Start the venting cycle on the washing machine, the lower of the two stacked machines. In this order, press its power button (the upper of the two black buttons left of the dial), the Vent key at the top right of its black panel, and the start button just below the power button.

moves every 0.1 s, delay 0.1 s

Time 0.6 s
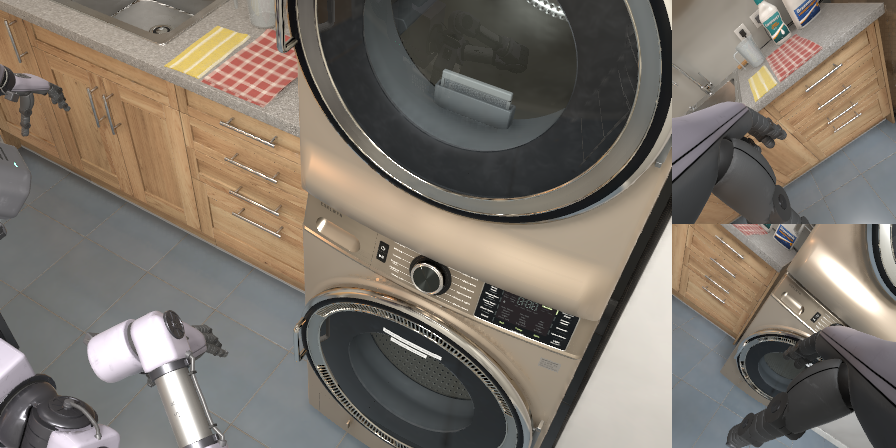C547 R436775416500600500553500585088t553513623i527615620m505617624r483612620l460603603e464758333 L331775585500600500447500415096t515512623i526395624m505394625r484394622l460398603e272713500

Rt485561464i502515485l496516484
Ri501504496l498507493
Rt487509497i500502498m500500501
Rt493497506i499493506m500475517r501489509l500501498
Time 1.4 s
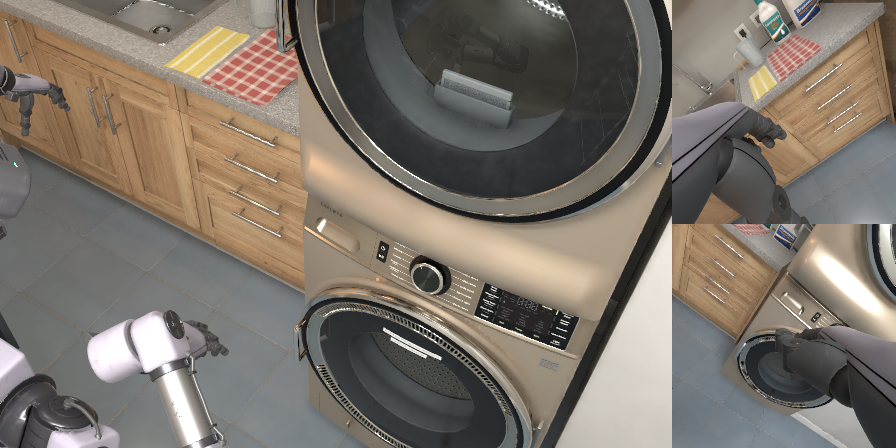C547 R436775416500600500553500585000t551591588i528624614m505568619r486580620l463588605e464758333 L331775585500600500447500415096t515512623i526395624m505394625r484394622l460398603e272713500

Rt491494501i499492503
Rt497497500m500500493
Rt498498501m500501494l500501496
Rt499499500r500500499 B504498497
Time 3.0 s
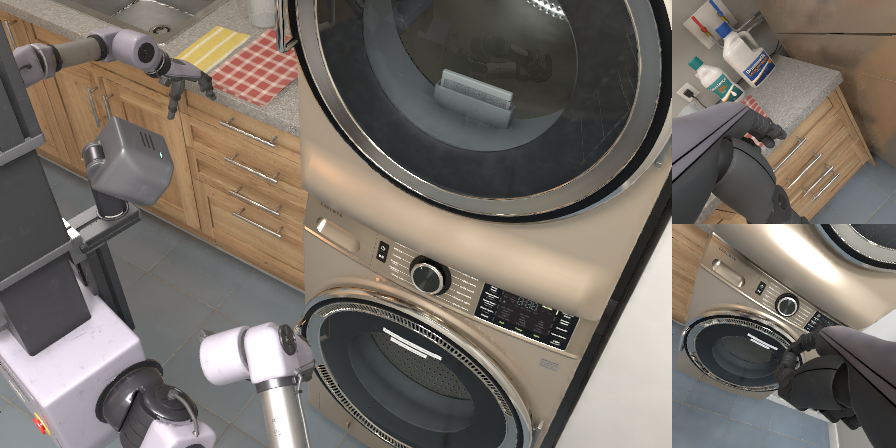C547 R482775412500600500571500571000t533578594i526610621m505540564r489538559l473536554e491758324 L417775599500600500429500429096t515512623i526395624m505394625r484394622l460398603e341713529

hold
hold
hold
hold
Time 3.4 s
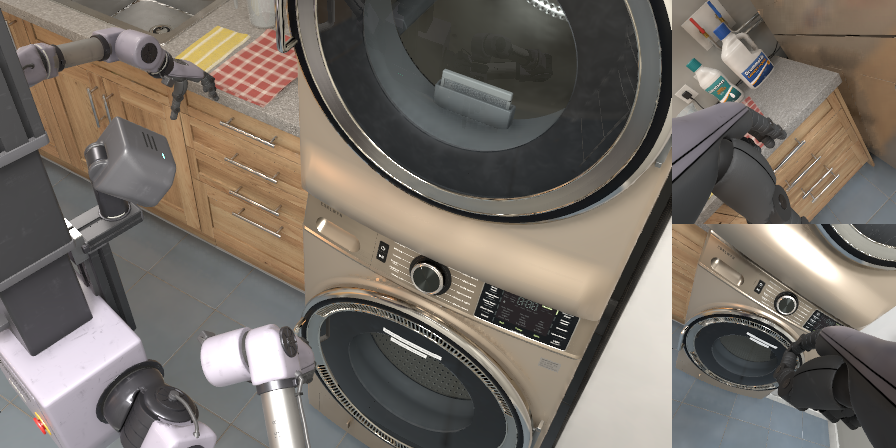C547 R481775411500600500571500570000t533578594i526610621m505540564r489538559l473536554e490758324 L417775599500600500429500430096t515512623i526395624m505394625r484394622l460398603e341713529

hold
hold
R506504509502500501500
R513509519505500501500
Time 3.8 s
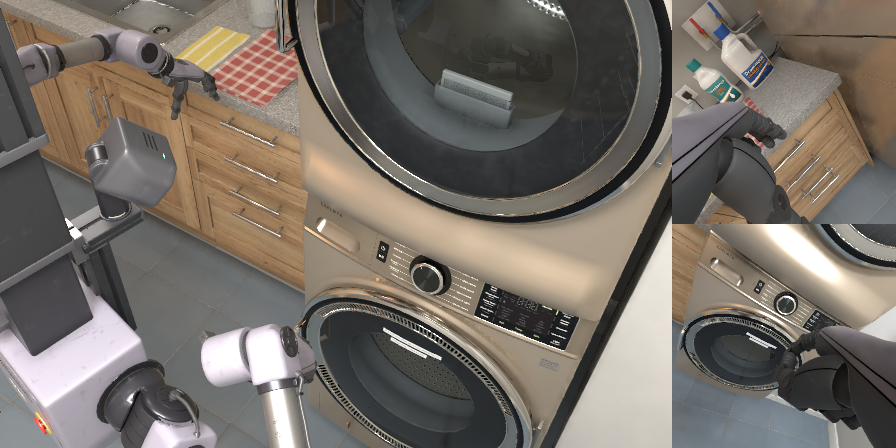C547 R481775411500600500571500570000t533578594i526610621m505540564r489538559l473536554e491758324 L417775599500600500429500430096t515512623i526395624m505394625r484394622l460398603e341713529

R521515531508500502500
R526519539511499502500e528535525
R529523545513499502500e529545529
R530526551515499501500e525556531
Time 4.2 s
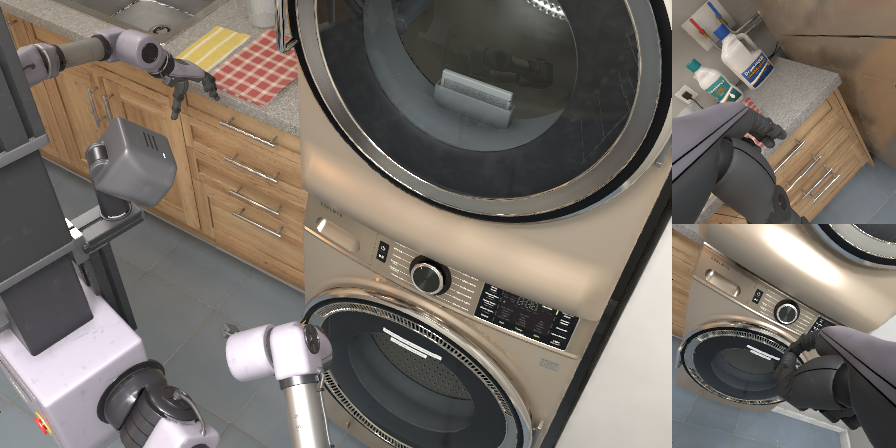C547 R489781423497599510571495571000t533578594i526610621m505540564r489538559l473536554e497765329 L417775599500600500429500430096t515512623i526395624m505394625r484394622l460398603e341713529

R531529553517499501500e517559533
R530529553518500501500e510567535
R529529553518501501500e501571537
R530530556519502501500
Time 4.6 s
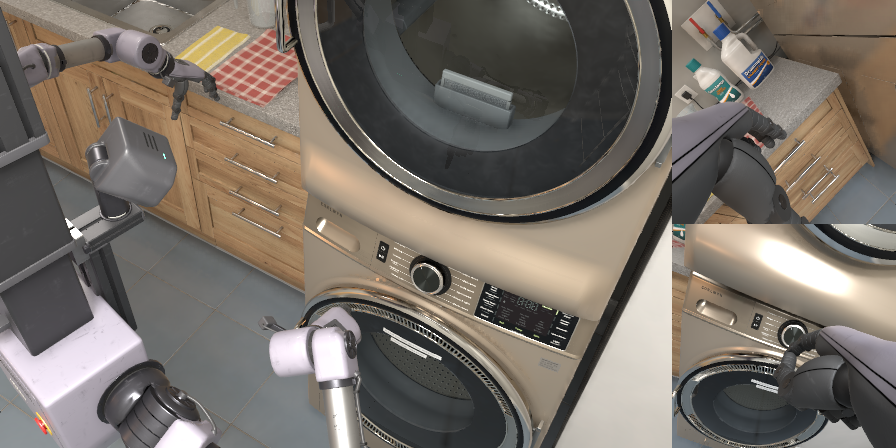C547 R501792444493595531570482569000t533578594i526610621m505540564r489538559l473536554e505789343 L417775599500600500429500430096t515512623i526395624m505394625r484394622l460398603e341714529

R530530555519503501500
R530530554519504501500
R529530553519505500500
R528530554519506500500
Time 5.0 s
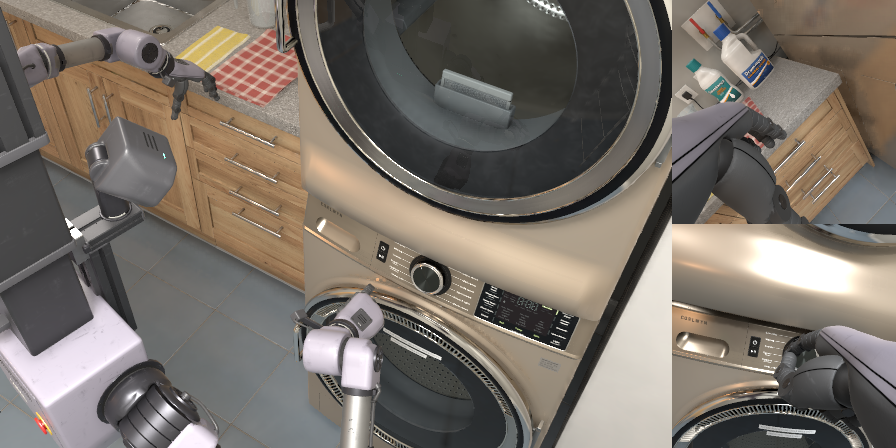C547 R513803468492583555573467560000t533578594i526610621m505540564r489538559l473536554e499819360 L417775599500600500429500430096t515512623i526395624m505394625r484394622l460398603e341713529

R523527549518506499500
R520524545516506499500
R515518535513505499500
R509512524509504499500
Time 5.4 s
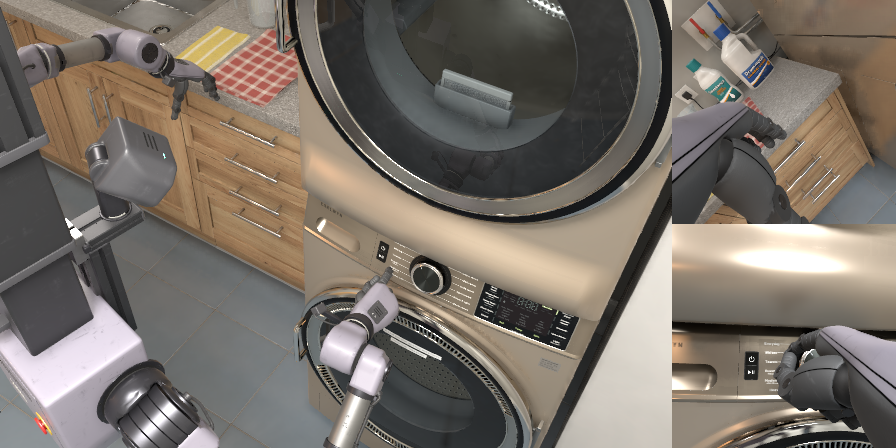C547 R522814489496567574577454545000t533578594i526610621m505540564r489538559l473536554e484840379 L417775599500600500429500430096t515512623i526395624m505394625r484394622l460398603e341713529

R505507513
hold
hold
hold
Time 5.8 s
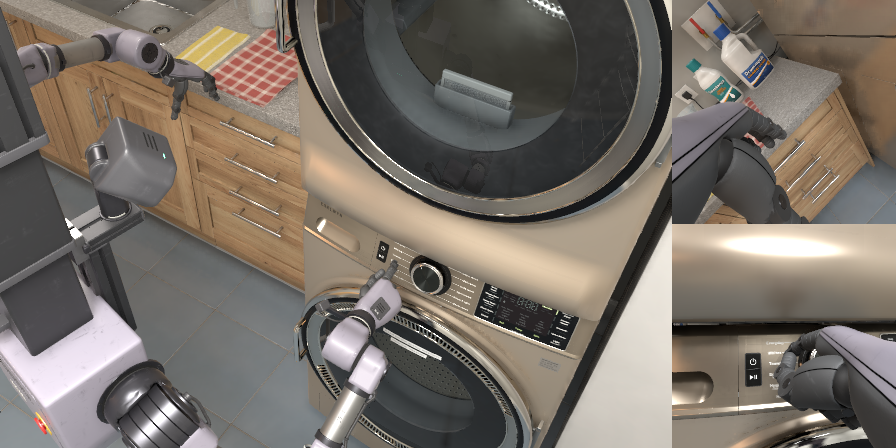C547 R525817496499561579578451539000t533578594i526610621m505540564r489538559l473536554e478844386 L417775599500600500429500430096t515512623i526395624m505394625r484394622l460398603e341713529

R495501506501500500500
R490502513
R485504520
R484504523
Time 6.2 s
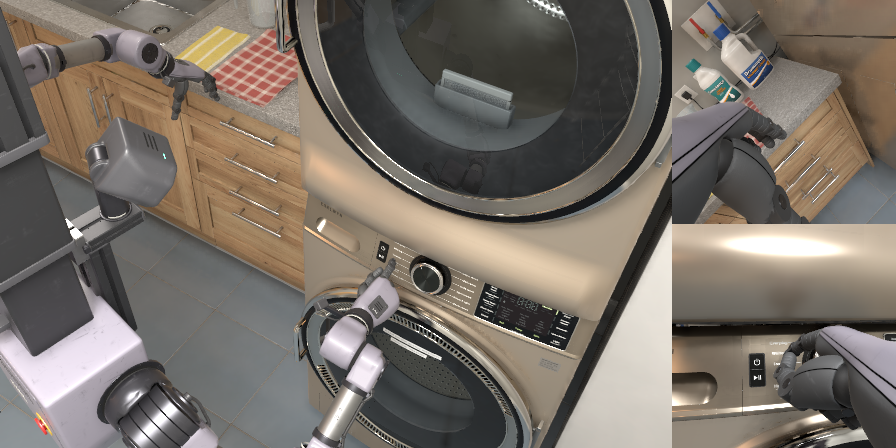C547 R523818498499561579578450539000t533578594i526610621m505540564r489538559l473536554e476846389 L417775599500600500429500430096t515512623i526395624m505394625r484394622l460398603e341713529

R489505522500501500500
R496505518
R501504513
R504502509
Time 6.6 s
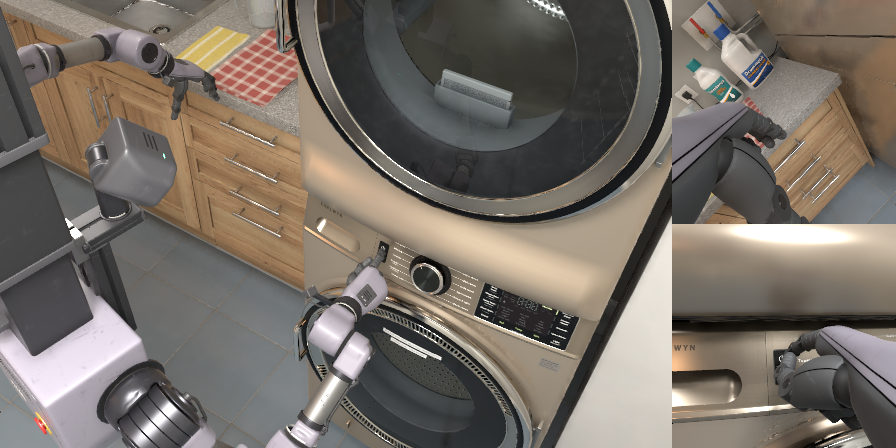C547 R518820507500561579578450538000t533578594i526610621m505540564r489538559l473536554e468848399 L417775599500600500429500430096t515512623i526395624m505394625r484394622l460398603e341713529

R505502507
R505502506
R506504508i500502500
R506505509
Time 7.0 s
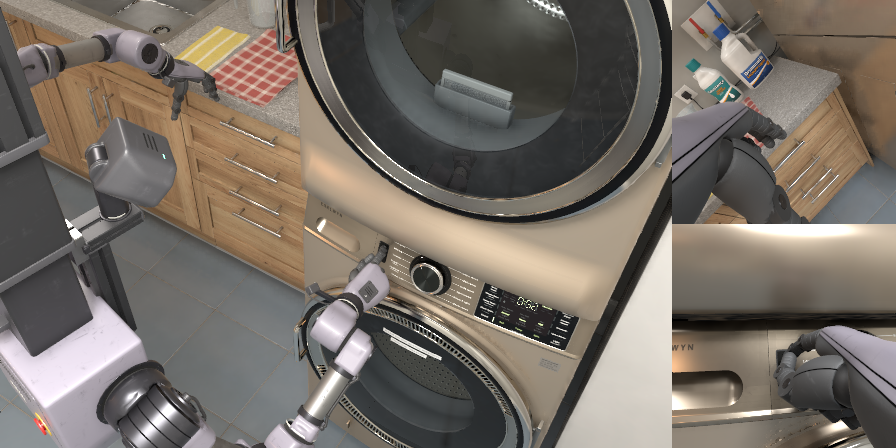C547 R520820509501560580578449537000t533578594i526607622m505540564r489538559l473536554e468848402 L417775599500600500429500430096t515512623i526395624m505394625r484394622l460398603e341713529

R506506509
Ri501507498
Ri501509498
Ri501510497
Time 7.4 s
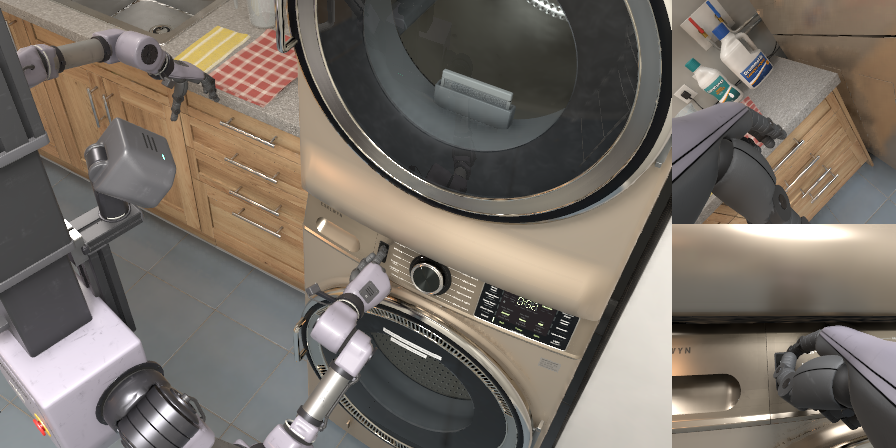C547 R521819509503558581577447535000t533578594i526604623m505540564r489538559l473536554e467848402 L417775598500600500429500430096t515512623i526395624m505394625r484394622l460398603e341713529

R504506507
R501504502497500504500i501509497
R500501493499501506500i501510497
R504497481501503507500i501511496
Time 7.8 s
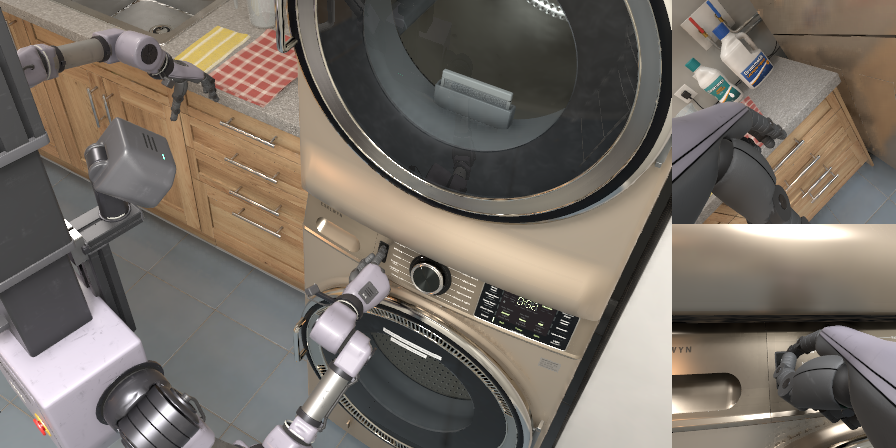C547 R520820509503558581577447535000t533578594i526606623m505540564r489538559l473536554e467849402 L417775599500600500429500430096t515512623i526395624m505394625r484394622l460398603e341713529

R511493470502505507500i501508496
R520491464504507508500i500499500
R529490462506509508500i499495502
R537490462507510508500
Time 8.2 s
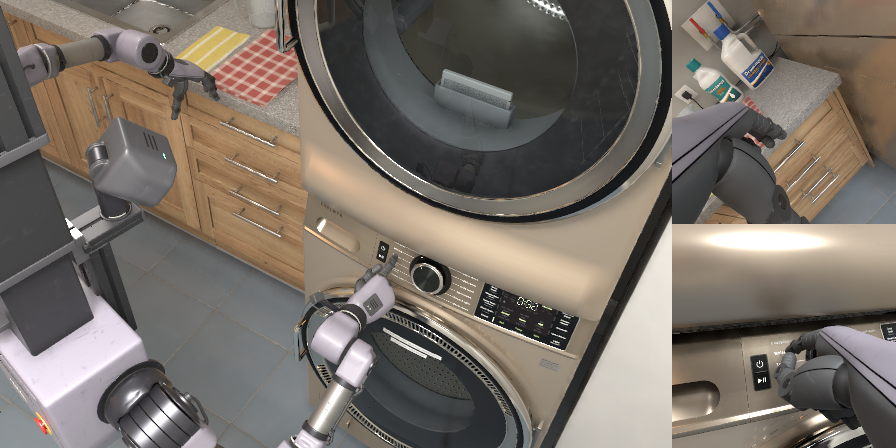C547 R524818499503555583584454527000t533578594i527616619m505540564r489538559l473536554e473847390 L417775599500600500429500430096t515512623i526395624m505394625r484394622l460398603e341713529

R541491465507510508500i500497501
R543492469507510508500
R545492470507510508500
R547493471507510508500
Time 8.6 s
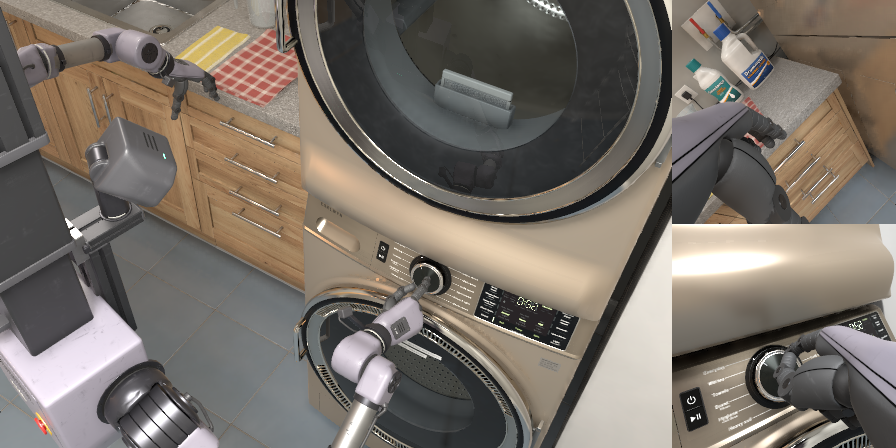C547 R541813485509547588592462511000t533578594i526610621m505540564r489538559l473536554e485838373 L417775599500600500429500430096t515512623i526395624m505394625r484394622l460398603e341713529

R548493473507510508500
R550493475507510508500
R550493477507510508500
R552493478507511508500
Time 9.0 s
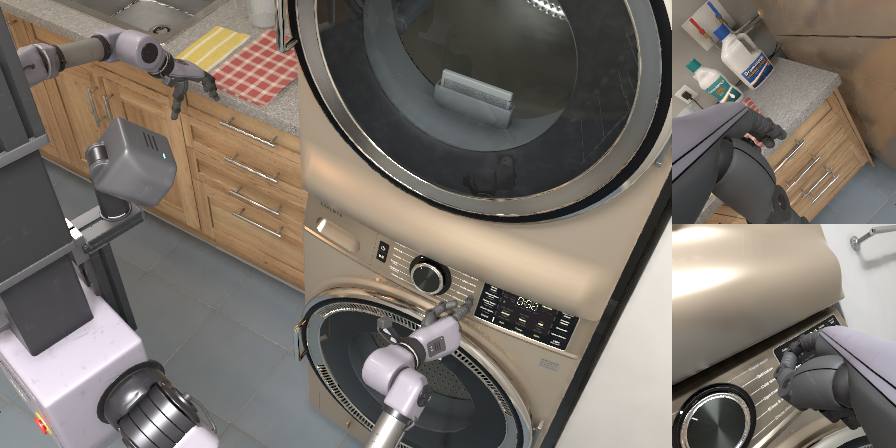C547 R561810474516540590596473495000t533578594i526610621m505540564r489538559l473536554e494828365 L417775599500600500429500430096t515512623i526395624m505394625r484394622l460398603e341713529

R553493479507511508500
R554494480507511507500
R555495482507510507500
R553495486507510507500
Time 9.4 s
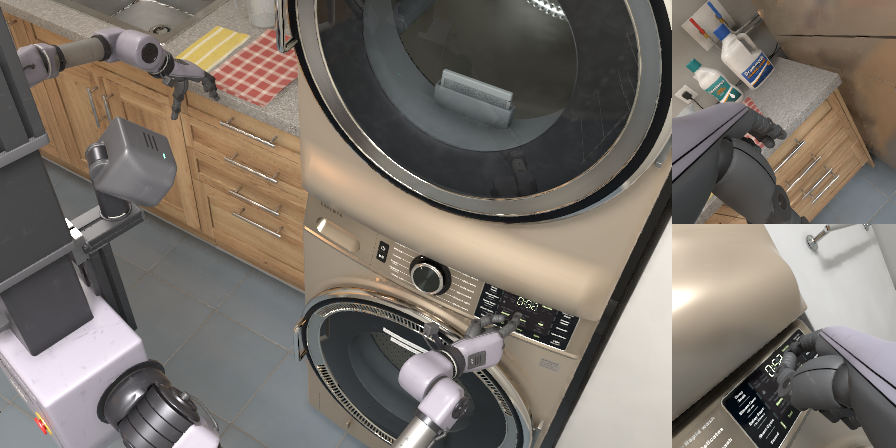C547 R583807465525533591597485479000t533578594i526610621m505540564r489538559l473536554e499822367 L417775599500600500429500430096t515512623i526395624m505394625r484394622l460398603e341713529

R548496490506509507500
R541497494505508506500
R533499497504506504500
R519500500502504502500
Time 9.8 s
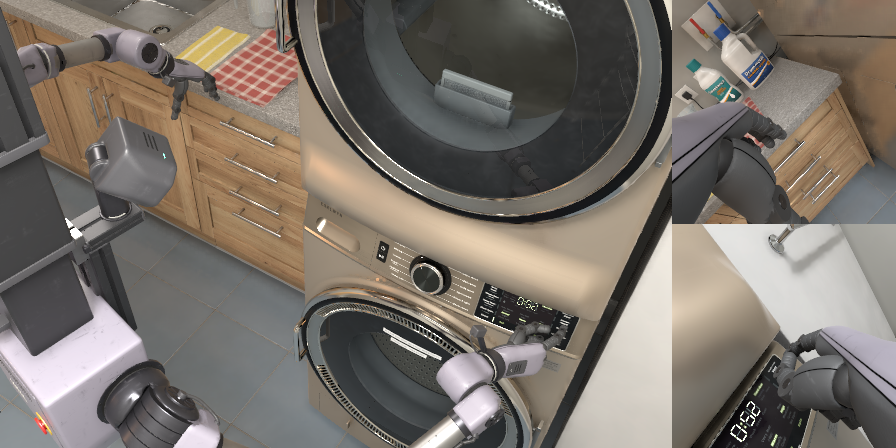C547 R603805461532528590594497467000t533578594i526610621m505540564r489538559l473536554e505818376 L417775599500600500429500430096t515512623i526395624m505394625r484394622l460398603e341713529

R507501501
hold
hold
R495501506
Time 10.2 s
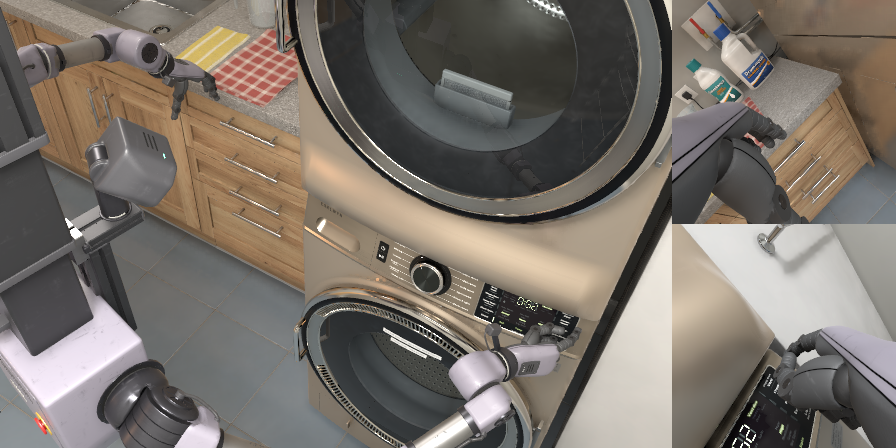C547 R608805460535527590593500464000t533578594i526610621m505540564r489538559l473536554e506816380 L417775599500600500429500430096t515512623i526395624m505394625r484394622l460398603e341713529

R491504511
R490506516500499500500
R493506519
R497505518
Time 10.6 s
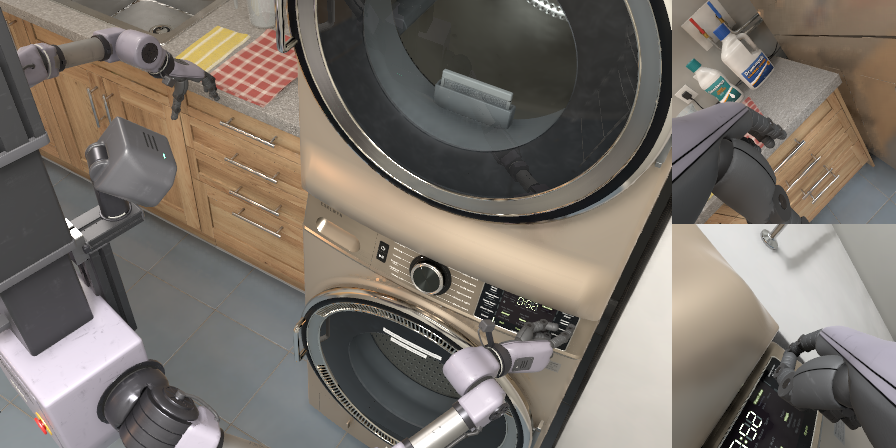C547 R606806464535527590593500464000t533578594i526610621m505540564r489538559l473536554e505818382 L417775599500600500429500430096t515512623i526395624m505394625r484394622l460398603e341713529

R501504514
R503503510
R503503507
R503502507
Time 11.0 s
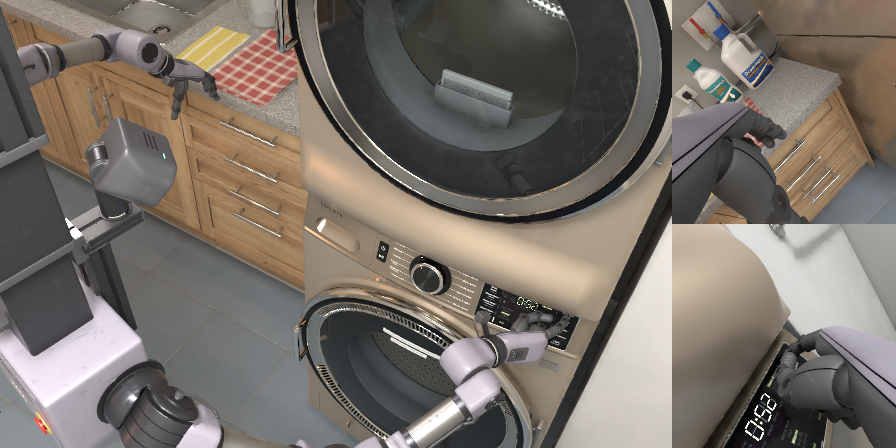C547 R605808470534527590593500464000t533578594i526610621m505540564r489538559l473536554e505819387 L417775599500600500429500430096t515512623i526395624m505394625r484394622l460398603e341713529

R503502506
R502502505499499500500
Ri500499501
hold
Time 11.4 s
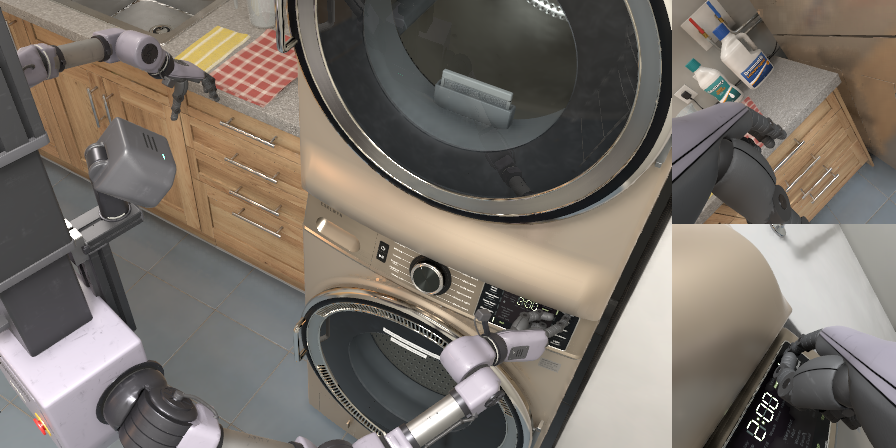C547 R606808471536527589593499463000t533578594i527611621m505540564r489538559l473536554e505818389 L417775599500600500429500430096t515512623i526395624m505394625r484394622l460398603e341713529

hold
R496500497499497500500
R488499490498495499500
R475500484496493497500i500499500
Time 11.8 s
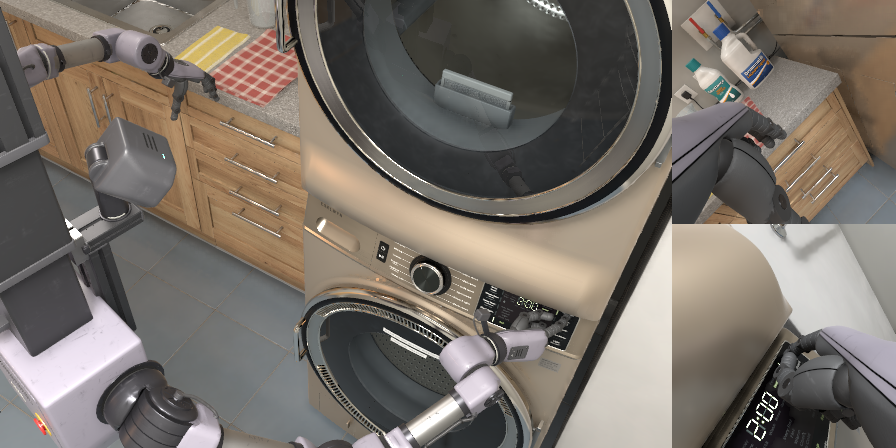C547 R606809471536528589593498464000t533578594i527611621m505540564r489538559l473536554e505819388 L417775599500600500429500430096t515512623i526395624m505394625r484394622l460398603e341713529

R462503483495492496500
R450506488494490494500
R443507496493489493500
R440509503493489492500
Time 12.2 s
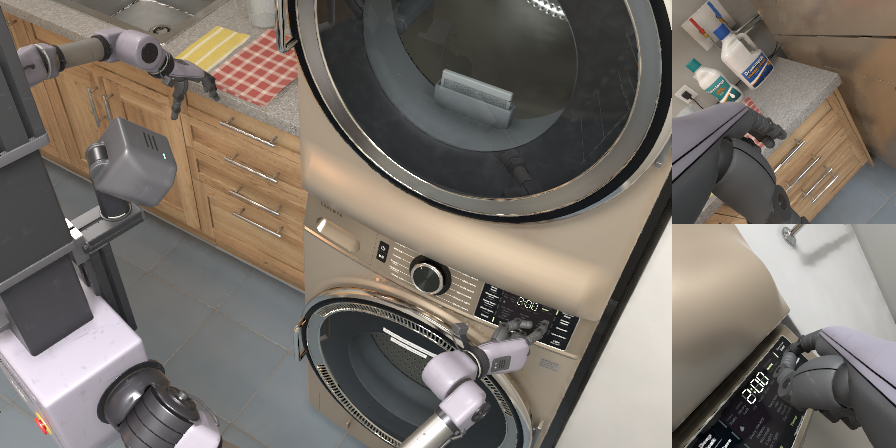C547 R591810465528532591596490474000t533578594i526610621m505540564r489538559l473536554e501822373 L417775599500600500429500430096t515512623i526395624m505394625r484394622l460398603e341713529

R438510508493489492500
R439511512493489492500
R441510515492489492500
R443510519492488491500
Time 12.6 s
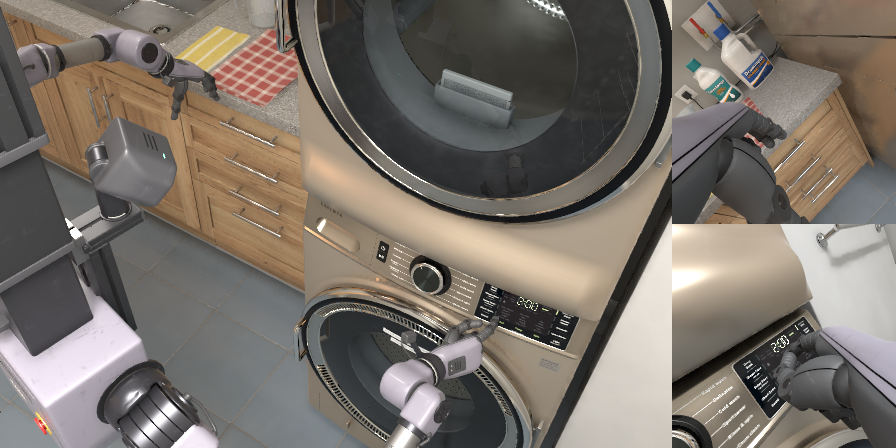C547 R567814467519538591597477489000t533578594i526610621m505540564r489538559l473536554e494825360 L417775599500600500429500430096t515512623i526395624m505394625r484394622l460398603e341713529

R446510521493488492500
R448510524493489492500
R448510526493489492500
R451509528493489492500
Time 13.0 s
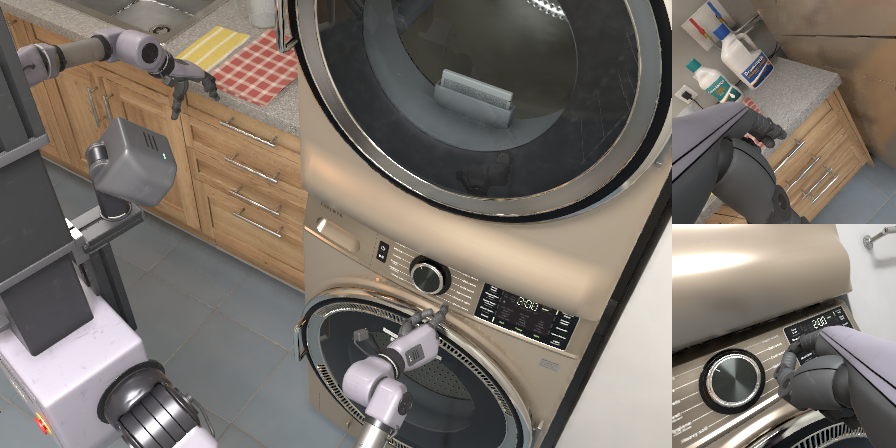C547 R544818475511546588594465507000t533578594i526610621m505540564r489538559l473536554e487833360 L417775599500600500429500430096t515512623i526395624m505394625r484394622l460398603e341713529

R453509531492489492500
R457508535492489492500
R462508538493489492500
R471508538494490493500
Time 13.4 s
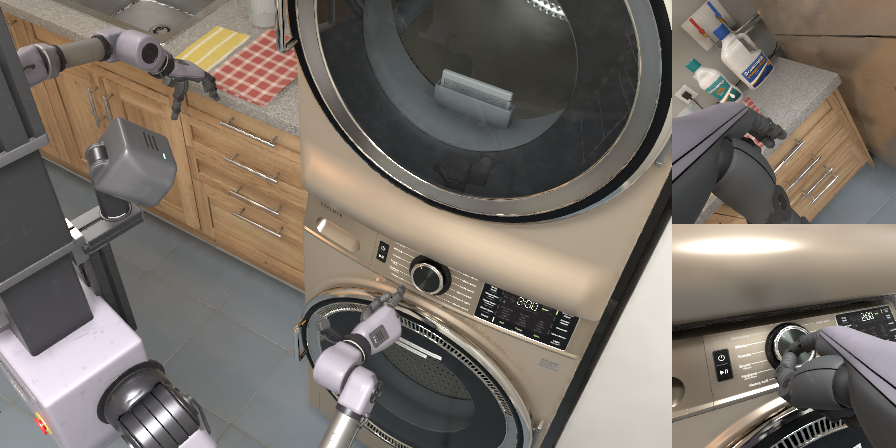C547 R524822487504554584587456524000t533578594i526610621m505540564r489538559l473536554e475845373 L417775599500600500429500430096t515512623i526395624m505394625r484394622l460398603e341713529

R481508536495492494500
R492507530496494495500
R500507524497496496500
R505505516498498498500
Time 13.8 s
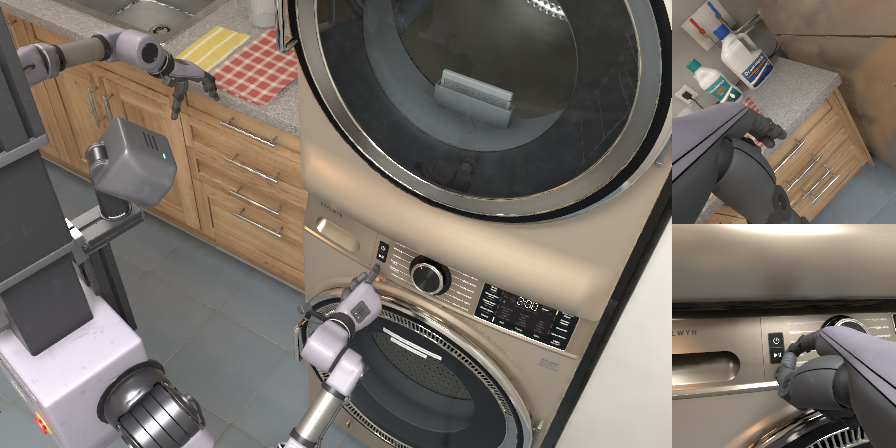C547 R515826502500560580579451537000t533578594i526610621m505540564r489538559l473536554e464851392 L417775599500600500429500430096t515512623i526395624m505394625r484394622l460398603e341713529

R507504511
R506503508
R505503506
R503502504
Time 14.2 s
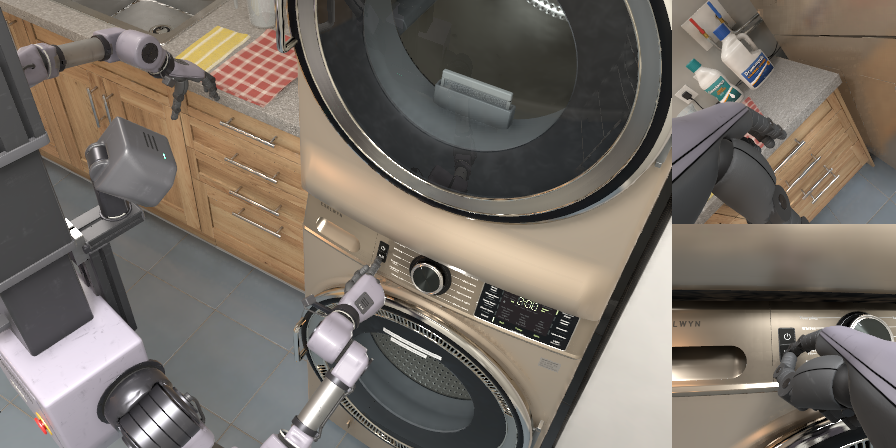C547 R517827507499561579577450539000t533578594i526610621m505540564r489538559l473536554e464850398 L417775599500600500429500430096t515512623i526395624m505394625r484394622l460398603e341713529

hold
Ri500502499
hold
Ri500503499
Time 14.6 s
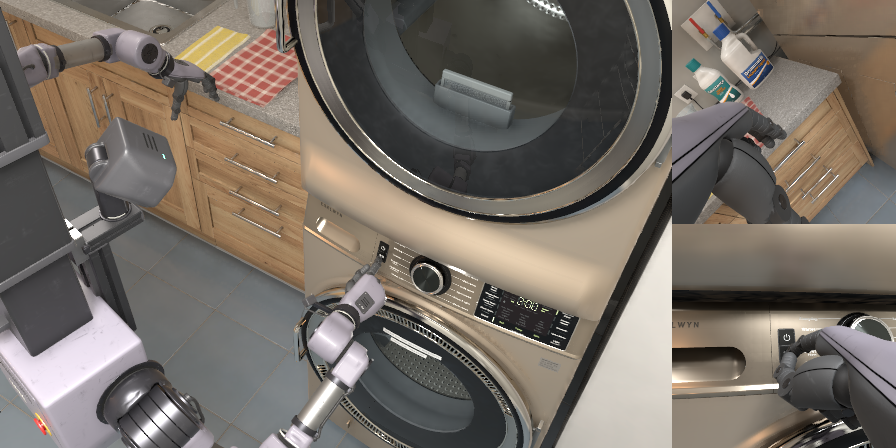C547 R518827508500560580577449538000t533578594i526608622m505540564r489538559l473536554e464850398 L417775599500600500429500430096t515512623i526395624m505394625r484394622l460398603e341713529

R499500498
R495498491
R490494480i500503499
R487491471i500501500
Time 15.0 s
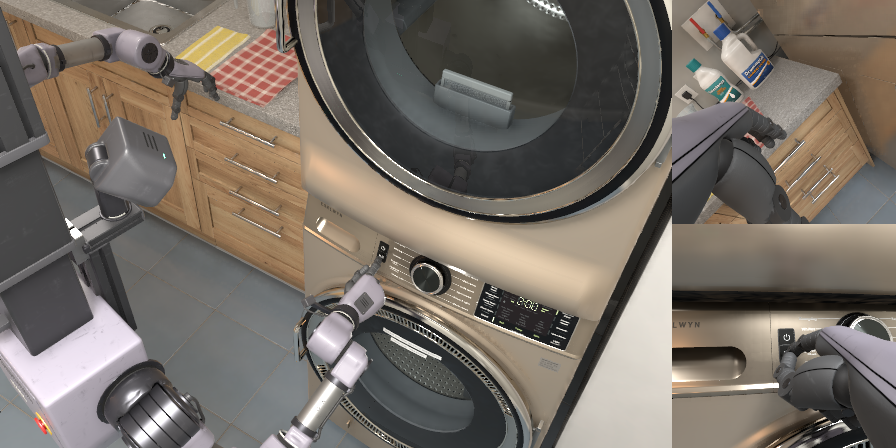C547 R517827507500560580577449538000t533578594i526610621m505540564r489538559l473536554e464851397 L417775599500600500429500430096t515512623i526395624m505394625r484394622l460398603e341713529

R486488463i500499500
R488485458
R492485457
R494485458
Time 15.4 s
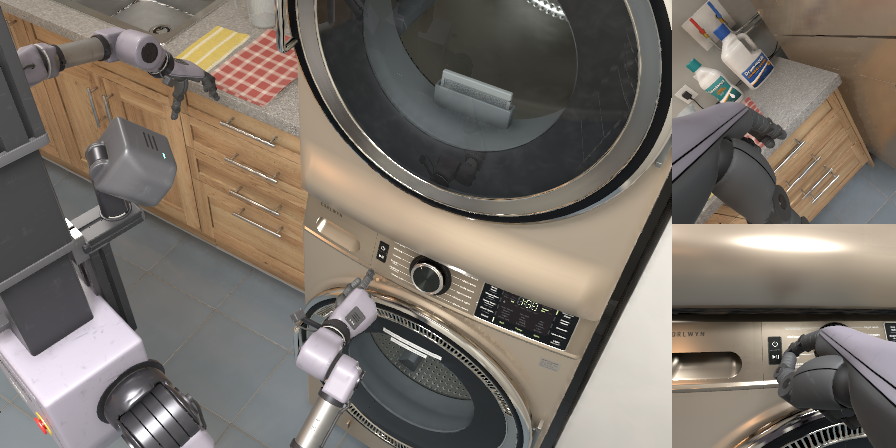C547 R512822492500561579577450539000t533578594i526610621m505540564r489538559l473536554e468849380 L417775599500600500429500430096t515512623i526395624m505394625r484394622l460398603e341713529

R496486462
R499489469
R500493481
R500497492
